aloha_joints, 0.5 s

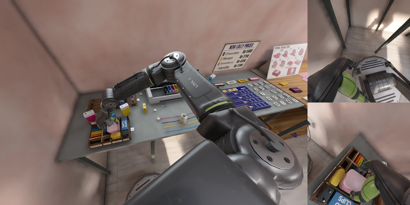R joints 94 19 -114 92 84 -43 4, 477 1 893, 4 -25 -97, 32 92 -22, 52, tips 15 11 125, 24 78 125, 6 78 125, -10 43 57, -22 42 52. L joints -44 12 5 106 42 -55 7, 110 187 631, -40 -54 -74, -85 -8 52, 96, tips 15 12 123, 21 -106 124, 4 -106 125, -13 -107 122, -28 -104 102. Torso joints 452. Base. Head -33 48. Camera 88 -42 1420, 56 -36 -74, -54 -84 0
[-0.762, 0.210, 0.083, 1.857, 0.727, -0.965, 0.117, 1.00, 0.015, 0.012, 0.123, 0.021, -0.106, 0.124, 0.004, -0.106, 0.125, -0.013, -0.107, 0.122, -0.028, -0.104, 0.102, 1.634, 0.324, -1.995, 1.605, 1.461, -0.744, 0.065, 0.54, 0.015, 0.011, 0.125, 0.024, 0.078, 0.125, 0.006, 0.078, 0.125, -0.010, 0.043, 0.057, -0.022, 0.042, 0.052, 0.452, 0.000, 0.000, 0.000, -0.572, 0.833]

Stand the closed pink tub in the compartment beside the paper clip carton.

[-0.763, 0.210, 0.084, 1.860, 0.727, -0.967, 0.118, 1.00, 0.015, 0.012, 0.123, 0.021, -0.106, 0.124, 0.004, -0.106, 0.125, -0.013, -0.107, 0.122, -0.028, -0.104, 0.102, 1.507, 0.504, -1.940, 1.634, 1.527, -0.523, -0.114, 0.38, 0.015, 0.020, 0.124, 0.023, 0.074, 0.125, 0.006, 0.074, 0.124, -0.011, 0.043, 0.056, -0.022, 0.042, 0.051, 0.451, 0.000, 0.000, 0.000, -0.571, 0.834]
